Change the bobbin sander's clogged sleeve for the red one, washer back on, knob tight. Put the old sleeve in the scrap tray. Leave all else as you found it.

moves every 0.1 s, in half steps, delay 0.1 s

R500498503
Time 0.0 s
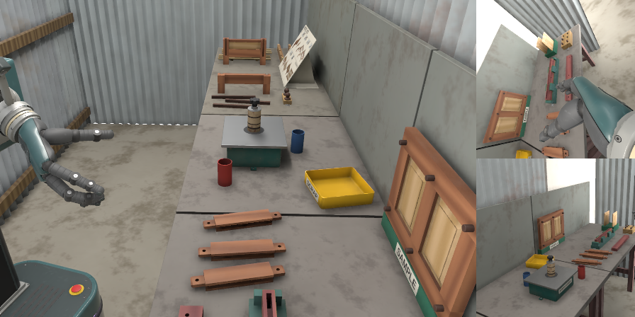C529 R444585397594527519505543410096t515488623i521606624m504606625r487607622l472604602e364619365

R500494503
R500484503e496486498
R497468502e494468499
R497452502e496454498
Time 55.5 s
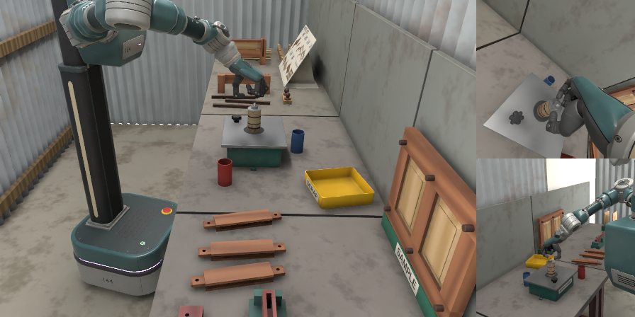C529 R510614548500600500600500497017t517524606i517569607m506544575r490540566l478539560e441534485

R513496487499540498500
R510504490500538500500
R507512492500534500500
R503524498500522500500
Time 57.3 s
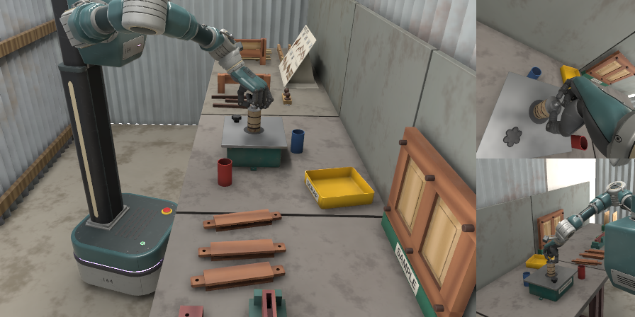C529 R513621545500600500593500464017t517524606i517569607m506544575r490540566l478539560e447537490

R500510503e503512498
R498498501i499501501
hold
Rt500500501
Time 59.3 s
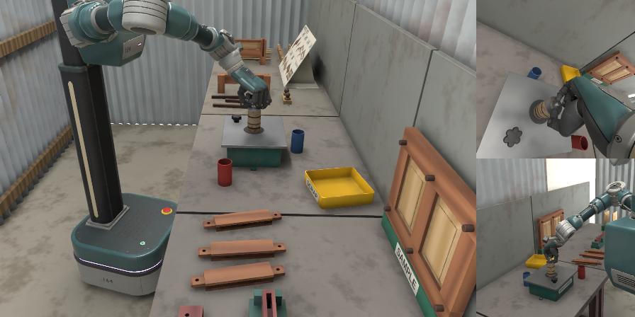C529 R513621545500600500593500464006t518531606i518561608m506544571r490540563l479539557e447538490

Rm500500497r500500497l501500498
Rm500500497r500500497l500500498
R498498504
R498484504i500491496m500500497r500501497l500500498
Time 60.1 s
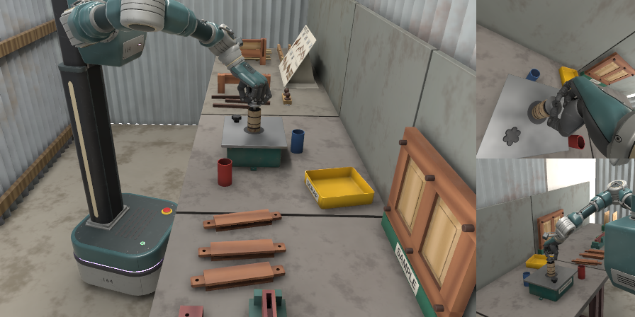C529 R513615545500600501593500464006t518532606i518561608m506544564r490541558l479540552e445533490

R485474481
R479506466
R471534456r500501499l500501499
R468564452
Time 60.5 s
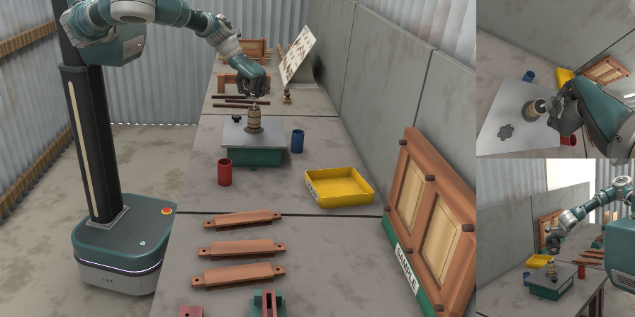C529 R510612540500600500593500464006t518532606i518561608m506545563r490541557l478540552e439533485

R469582453e478548469
R476592465e493552480
R484588479e499560486
R494572492e501566489
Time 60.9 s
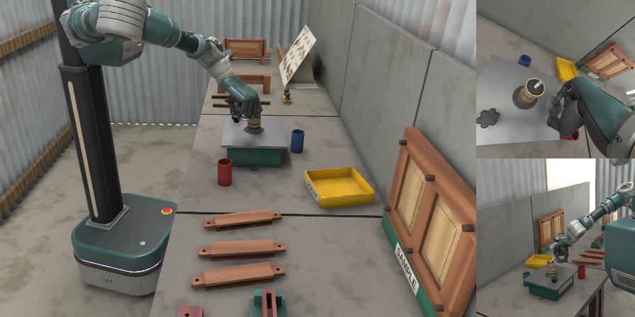C529 R505628531500600501593500464006t518532606i518561608m506545563r490542556l478541551e437543480

R498552497
R500526500499502498500
hold
hold
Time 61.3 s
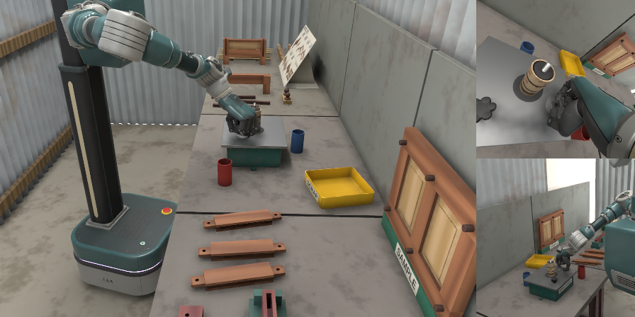C529 R505638530500600500593500463006t518532606i518561608m506545563r490542556l478541551e437550479

hold
hold
R498502501
R498508501
R498510501
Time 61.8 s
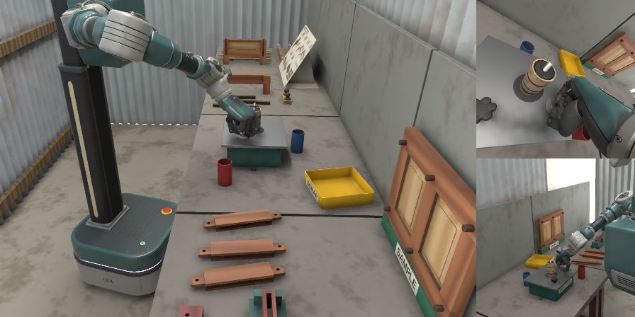C529 R504638530500600500593500463006t518532606i518561608m506545563r490542556l478541551e438551479

R500510503
R498498501
R497498502
hold
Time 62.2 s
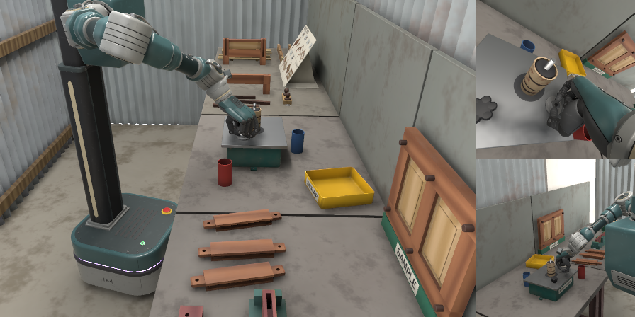C529 R504639530500600500593500463006t518532606i518561608m506545563r490542556l478541551e437551479

hold
hold
hold
Rt500505498r500501500
Rt500502499i501496498
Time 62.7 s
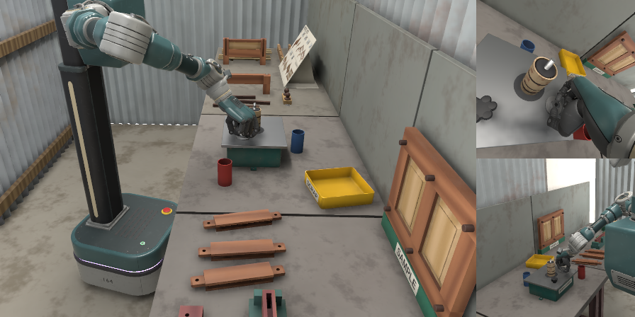C529 R504639530500600500593500463006t518531606i518561608m506545563r490542556l478541551e438551479

Rt500499500i500501500r500499500
Rr500499500
Rt500498500i500502500
Rt500497500i500502500
Rt500496500i500504500
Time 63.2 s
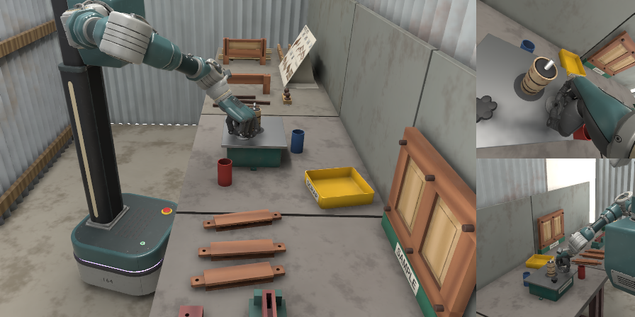C529 R504639530500600500593500463009t518530607i518563608m506545563r490542556l478541551e438551479

Rt499495500i499506500m500499505r500500503l500499501
Rm500498507r500499503l501498505
Rm500498507r500499507l500499504
Rm500500506l501499506
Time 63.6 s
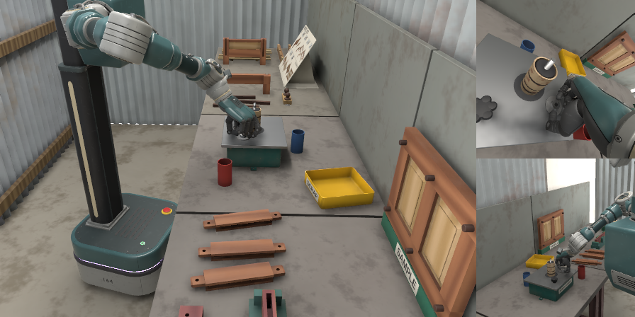C529 R504639530500600500593500463016t518524607i517569608m506543568r490541559l478540554e438551479

R500488503m500501504
R500472503m500501503r500500502l501500504
R500462503r500500502l500500502
R498462501r500500502
